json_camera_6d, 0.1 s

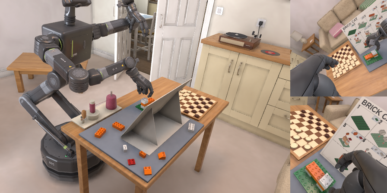R -3 -18 1381, -1 78 63, 92 25 -29, 46, tips 15 16 124, 23 77 125, 6 77 125, -10 40 66, -22 39 59. L -51 -418 1480, -7 87 48, -82 -33 47, 96, tips 15 12 123, 21 -106 124, 4 -106 125, -13 -107 122, -28 -104 102. Base. Camera 785, 8 -87 -49
{"right": {"position": [-0.003, -0.018, 1.381], "rotation": [0.386, -0.576, 0.721, 0.922, 0.250, -0.295], "gripper": 0.046, "thumb": [0.015, 0.016, 0.124], "index": [0.023, 0.077, 0.125], "middle": [0.006, 0.077, 0.125], "ring": [-0.010, 0.040, 0.066], "little": [-0.022, 0.039, 0.059]}, "left": {"position": [-0.051, -0.418, 1.480], "rotation": [-0.566, 0.363, -0.740, -0.821, -0.329, 0.467], "gripper": 0.096, "thumb": [0.015, 0.012, 0.123], "index": [0.021, -0.106, 0.124], "middle": [0.004, -0.106, 0.125], "ring": [-0.013, -0.107, 0.122], "little": [-0.028, -0.104, 0.102]}, "base": [0.000, 0.000, 0.000]}

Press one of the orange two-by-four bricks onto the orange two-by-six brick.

{"right": {"position": [-0.007, -0.018, 1.371], "rotation": [0.223, -0.597, 0.771, 0.974, 0.174, -0.147], "gripper": 0.046, "thumb": [0.014, 0.016, 0.124], "index": [0.023, 0.077, 0.125], "middle": [0.006, 0.078, 0.125], "ring": [-0.010, 0.040, 0.066], "little": [-0.021, 0.039, 0.059]}, "left": {"position": [-0.055, -0.421, 1.479], "rotation": [-0.567, 0.362, -0.740, -0.820, -0.334, 0.465], "gripper": 0.096, "thumb": [0.015, 0.012, 0.123], "index": [0.021, -0.106, 0.124], "middle": [0.004, -0.106, 0.125], "ring": [-0.013, -0.107, 0.122], "little": [-0.028, -0.104, 0.102]}, "base": [0.000, 0.000, 0.000]}
